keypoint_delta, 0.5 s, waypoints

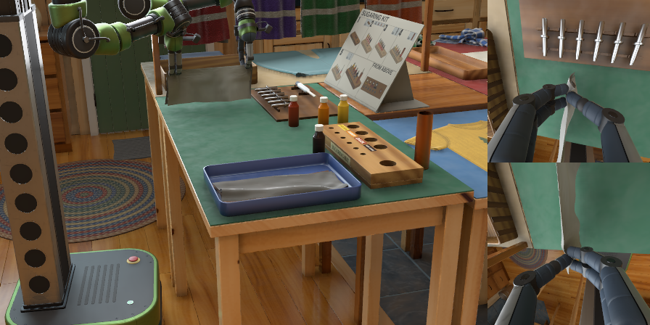R -238 455 2009, -7 95 30, 21 31 -93, 0, tips 0 -4 142, 12 6 144, -12 7 144. L -2 454 2065, -3 99 13, 23 14 -96, 0, tips 0 5 142, 12 -8 144, -12 -8 145. Base. Camera 1389, -1 36 93, 100 3 0

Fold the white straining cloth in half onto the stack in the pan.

R500500501t500518489i500485492m500484492 L500500501t500482490i500516492m500517492 B502480500
